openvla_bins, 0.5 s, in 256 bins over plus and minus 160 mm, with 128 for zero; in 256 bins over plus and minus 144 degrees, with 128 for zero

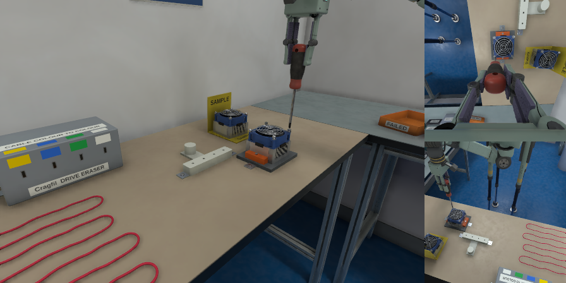R 215 -208 613, -1 92 40, -67 -30 68, 33. Base. Camera 1128, 1 -92 -40

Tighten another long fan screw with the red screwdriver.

128 128 128 128 77 106 50 128 128 128
